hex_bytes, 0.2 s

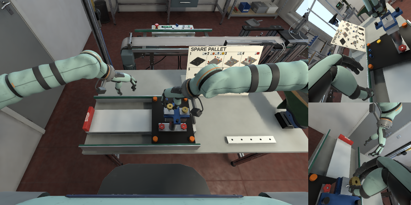R 61 445 290, -1 100 0, -87 -1 49, 17, tips 13 22 105, 21 52 105, 5 52 105. L -120 469 386, 0 100 0, -87 0 -50, 46, tips 13 -10 105, 20 -68 106, 5 -69 105. Base. Head 0 54. Camera 718, 0 82 57, 100 0 0

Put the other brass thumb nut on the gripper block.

7F380C87C800800800F8B8008008008008008008008008008008008008008008006D1800800800800800800800800800800800800800800
